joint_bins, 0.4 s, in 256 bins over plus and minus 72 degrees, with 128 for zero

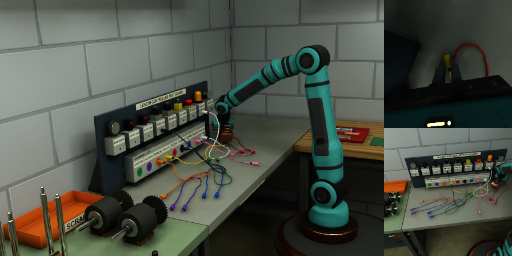R joints 1 4 117 -24 42 -124, 715 -68 18, 32 -28 -91, -65 -76 1, 14. Camera -695 1761 668, 64 -72 -25, -75 -65 -5

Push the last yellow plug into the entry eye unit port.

131 120 127 146 137 107 1
